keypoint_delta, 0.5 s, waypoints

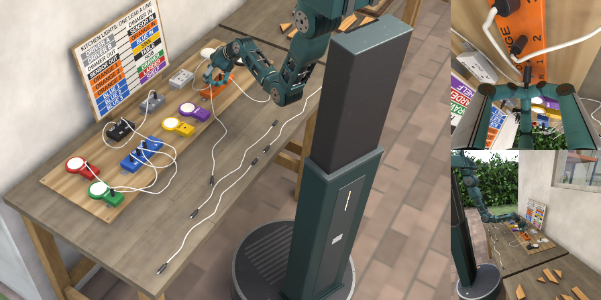R -55 1276 1627, -47 87 -11, 28 3 -96, 0, tips 0 -5 137, 6 4 137, -6 4 137. Base. Camera 1346, 1 71 70, 100 -1 0

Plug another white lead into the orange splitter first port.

R500501500499501521509503487t500518483i475486473m525486473 B500500500
